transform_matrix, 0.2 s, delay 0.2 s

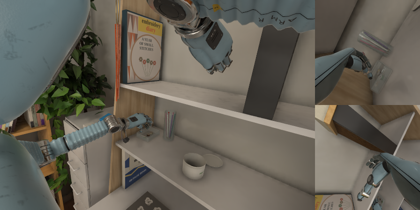R 461 10 523, 51 86 6, 79 -45 -42, 108, tips 16 23 126, 25 155 127, 7 155 127, -11 156 122, -28 156 103. L 644 393 74, 43 31 -85, -90 19 -38, 25, tips 16 -68 126, 25 -110 127, 6 -110 127, -11 -111 122, -28 -114 106. Camera 68 -189 478, 73 62 -29, 66 -75 6
right matrix: 0.339 0.788 0.514 0.461 -0.262 -0.445 0.856 0.010 0.904 -0.424 0.056 0.523; gripper: 0.108; thumb: 0.016 0.023 0.126; index: 0.025 0.155 0.127; middle: 0.007 0.155 0.127; ring: -0.011 0.156 0.122; little: -0.028 0.156 0.103
left matrix: -0.047 -0.903 0.427 0.644 -0.931 0.194 0.309 0.393 -0.362 -0.383 -0.850 0.074; gripper: 0.025; thumb: 0.016 -0.068 0.126; index: 0.025 -0.110 0.127; middle: 0.006 -0.110 0.127; ring: -0.011 -0.111 0.122; little: -0.028 -0.114 0.106

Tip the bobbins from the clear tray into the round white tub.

right matrix: 0.338 0.789 0.513 0.461 -0.262 -0.445 0.856 0.010 0.904 -0.424 0.056 0.523
left matrix: -0.045 -0.902 0.430 0.638 -0.931 0.194 0.309 0.392 -0.361 -0.386 -0.849 0.074; ring: -0.011 -0.112 0.122
